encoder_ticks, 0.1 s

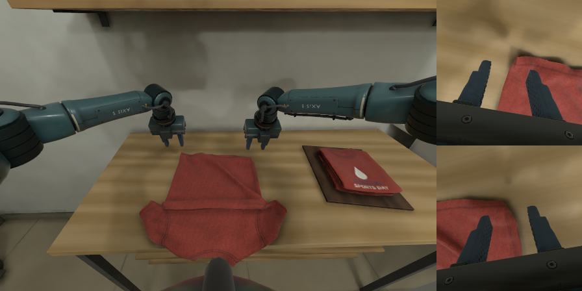R joints 104 24 -117 75 -83 62 48, 608 -139 884, 27 3 -96, 3 -100 -2, 46. L joints 92 28 -97 70 -96 73 46, 623 169 887, 26 -1 -97, 3 -100 2, 46. Torso joints 329. Base. Head 0 38. Camera 116 0 1270, 79 0 -62, 0 -100 0
3226,2319,719,2896,1109,2749,2591,46,3099,2365,940,2847,956,2882,2572,46,329,0,0,2048,2049,2480

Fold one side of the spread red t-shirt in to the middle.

3216,2308,722,2872,1125,2762,2579,46,3094,2349,939,2821,967,2895,2558,43,329,0,0,2048,2049,2480
